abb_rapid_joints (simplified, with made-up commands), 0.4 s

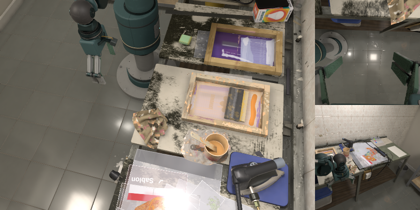R joints 87 7 123 3 87 93, 84 -639 954, 6 -4 -100, 0 -100 4, 164. Torso joints 17. Camera 539 -1234 1841, -17 45 -88, 97 25 -6
MoveAbsJ [86.9,6.7,123.0,3.5,87.4,93.0], v10, fine, tool0;
g_MoveTo 163.9;
Set_torso [16.9];

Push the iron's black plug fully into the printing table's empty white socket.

MoveAbsJ [92.4,15.2,123.5,17.4,86.9,89.1], v300, fine, tool0;
g_MoveTo 138.8;
